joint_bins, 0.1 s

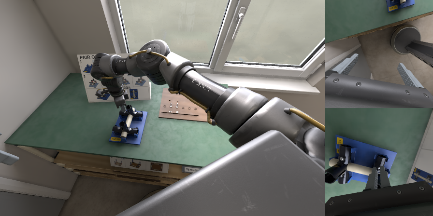R joints 91 -10 -120 45 -69 21 -119, 625 -27 94, 0 0 -100, 100 -4 0, 9. L joints 136 42 -119 127 -73 28 -69, 420 291 333, 0 0 -100, -87 -50 0, 110. Torso joints 765. Base. Camera 119 -32 656, 57 -27 -77, -43 -90 0

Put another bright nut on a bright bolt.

126 127 127 126 129 127 129 15 128 128 128 128 128 128 128 255 128 128 128 128
